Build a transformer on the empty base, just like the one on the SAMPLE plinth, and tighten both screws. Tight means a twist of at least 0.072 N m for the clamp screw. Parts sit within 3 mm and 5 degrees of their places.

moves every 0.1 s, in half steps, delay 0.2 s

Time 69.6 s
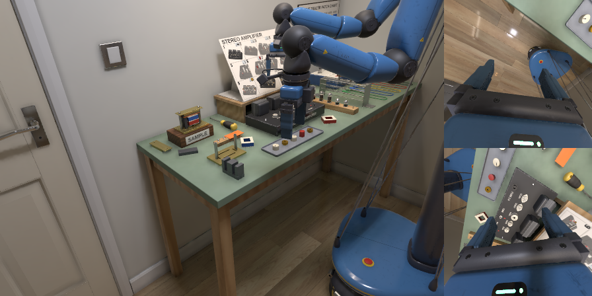C528 R554577544500600500402500521094e633533548 L542586436500600500553500585094e616551455

hold
R509496509502504504500 L500498500501508502500
R521490523504508507500 L498494501499522503500
R537482544505514513500 L496490505497540506500
R553474565506522519500 L495488507496554509500
R565470574508526523500 L495488507496560509500
R569468577509528525500 L494486506496562509500
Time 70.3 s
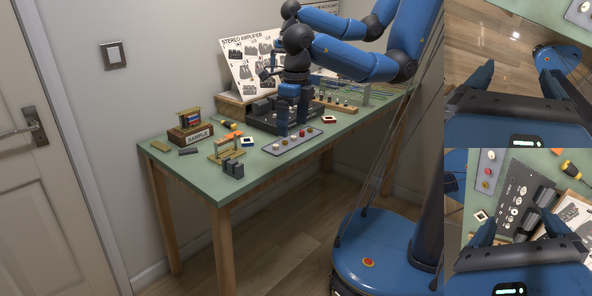C528 R562573553490599504406489532094e644541550 L541585436495600499575504566094e618552455

R568466579507528526500 L494486506494562510500
R565466578505528527500 L493488504491562509500
R564468577505526527500 L491488505491564509500
R564468577504526528500 L492488507489564508500
R561468571503524526500 L494486506487562509500
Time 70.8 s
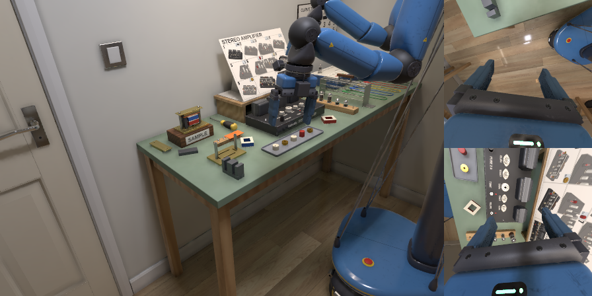C528 R579565573469594514421467552094e663549554 L540581438487599498598514517094e620552456

R554472562501520522500 L494486506487560509500
R545476550501516518500 L493486504486560508500
R536482542501514515500 L493488504485562506500
R526486531500510513500 L491488505484562509500
R517490523500506509500 L491488505482560510500
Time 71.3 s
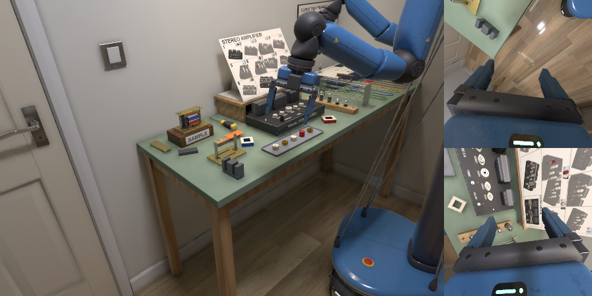C528 R595557591452585523443450565094e683553553 L537577439476597496585519452094e623552457

R509494513500504504500 L492486507480560509500
R505498504 L492486507479560507500
L494486506479560507500
L493486504477558508500
L493488504476558506500
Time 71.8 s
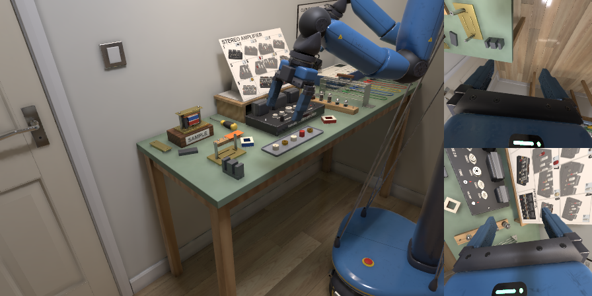C528 R597555594449582524448448567094e686553552 L535574441467594495547512413094e625553457

L492486507474558507500
L492486507474558507500
L494486506473558505500
L494486506472556506500
L494486506470554507500
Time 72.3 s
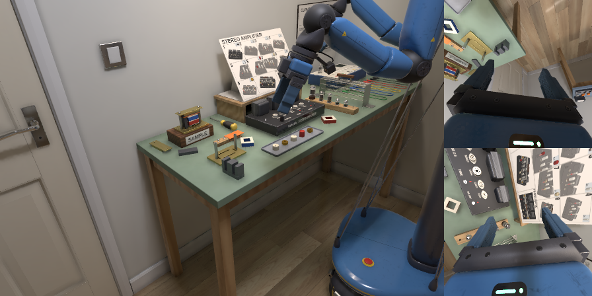C528 R597555594449583524448448567094e686553552 L533570443457590494487487402094e629553458

L493488504472552506500
L493488504473548505500
L496490505477540503500
L497492504481532503500
L496494502486524503500
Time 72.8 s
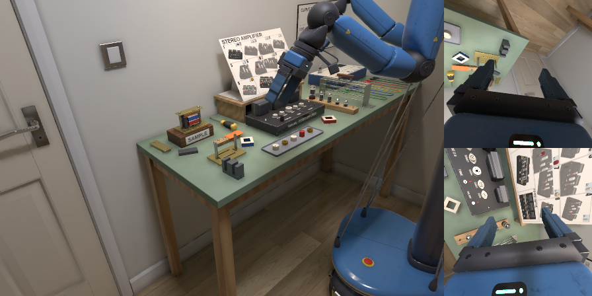C528 R597555594449583524448448567094e686553552 L531567444450586493446462425094e631553459

L498496501488516502500
L498496501492510502500
hold
hold
hold
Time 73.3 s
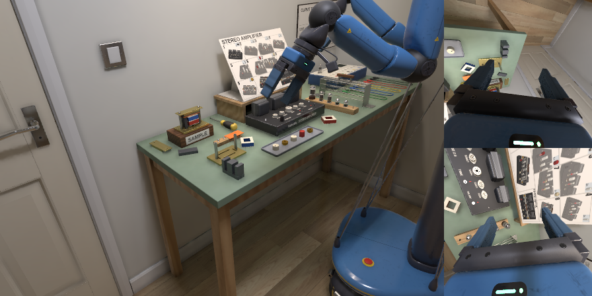C528 R597555594449583524448448567094e686553552 L531566444447584492437455437094e632553459

R500504500 L500504500
R500512500e500512500 L500512500e500512500
R500524500e498526501 L502524499e498526501
R500534500e498538501 L500534500e500538500
R500544500e502540499 L500544500e502540499
R500550500e505542497 L500550500e504540500
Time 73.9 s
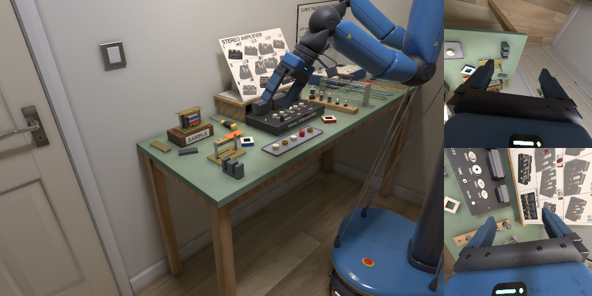C528 R597561594449582524448448567094e686558552 L531571444447584492437455437094e632558459

R500548500e505540497 L500548500e503540501
R500542500e502540499 L500542500e500540500
R500540500e500540500 L500540500e500540500
R500536500e498540501 L500536500e500540500
R500536500e498540501 L501536502e500540500
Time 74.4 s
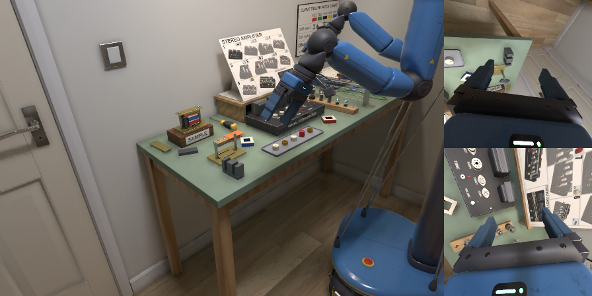C528 R597574594449582524448448567094e687569551 L531584444447584492437455437094e633569459

R500538500e500540500 L500538500e500540500
R500540500e500540500 L500540500e500540500
R500538500e498540501 L500538500e500540500
R500538500e500540500 L500538500e500540500
R500538500e500540500 L500540500e500540500
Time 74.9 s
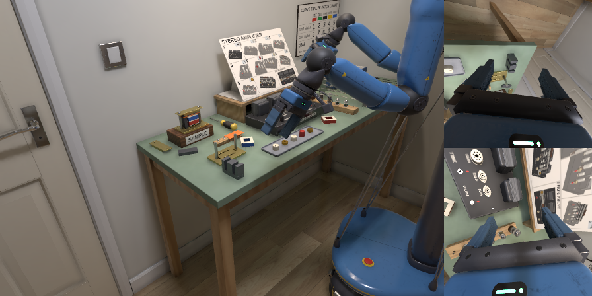C528 R597584594449583524448448567094e687578551 L531594444447584492437455437094e633578459

R502540499e500540500 L502540499e500540500
R500540500e500540500 L502538499e500540500
R500534500e496540502 L500534500e497540499
R500524500e491538505 L500524500e493538499
R500512500e495522503 L500512500e495522498
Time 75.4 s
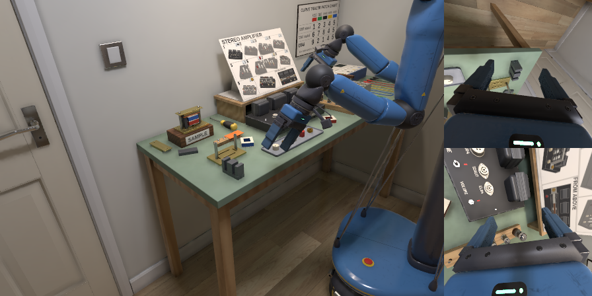C528 R597595594449583524448448567094e687589551 L531605444447584492437455437094e633589459

hold
hold
hold
hold
L496500502502500499490
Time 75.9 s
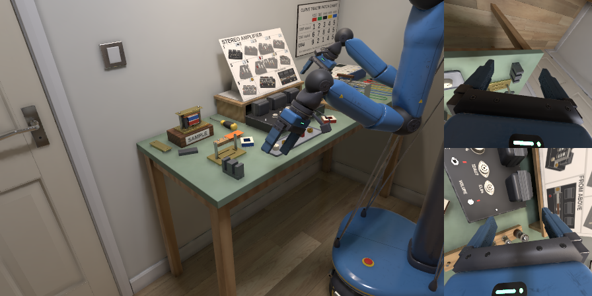C528 R597597594449582524448448567094e686594552 L531607444447584492437455437094e632594459

L482500510507502501500
L462502518516504500470
L435504531527506499500
L413502540537510496470
L406502544540510490500
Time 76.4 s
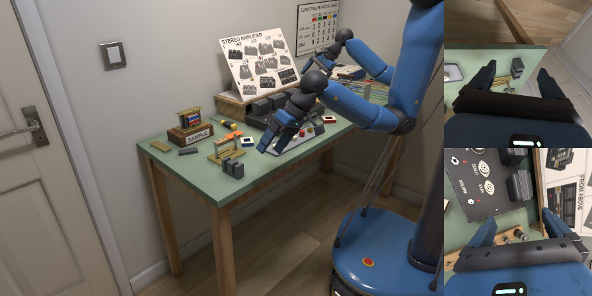C528 R597597594449582524448448567094e686594552 L522607449447585504435463434072e624594457

R500500500 L408502545540510485500
L420504541537510485500
L436506532531510486500
L460512522520506491500
L481518510512502496500
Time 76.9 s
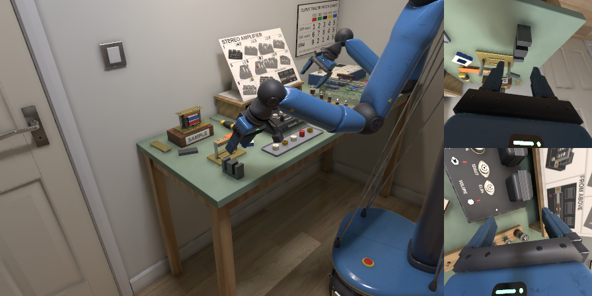C528 R597597594449583524448448567094e686594552 L499609460460583539426495433056e596587452

L493520504504502498500
L498514501
L501512502500500500500
L500510500
hold
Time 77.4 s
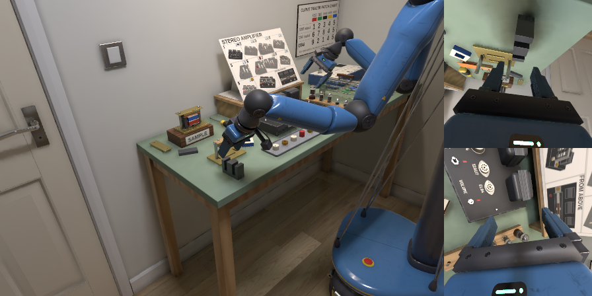C528 R597597594449582524448448567094e686594552 L496613461462582543425500434056e594586451

L502502499
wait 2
L500498500
hold
L500500500
L504506498
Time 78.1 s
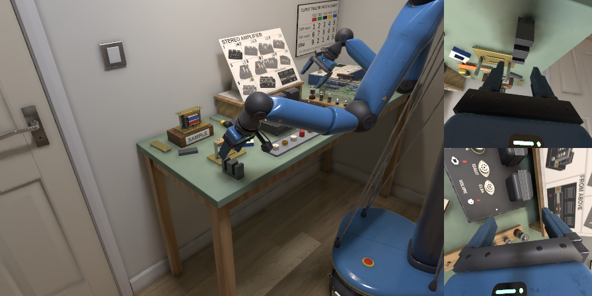C528 R597597594449583524448448567094e686594552 L496614461462582543425500434056e594586451

L504514495
L506522494
L508528493
L504528495
L502524499
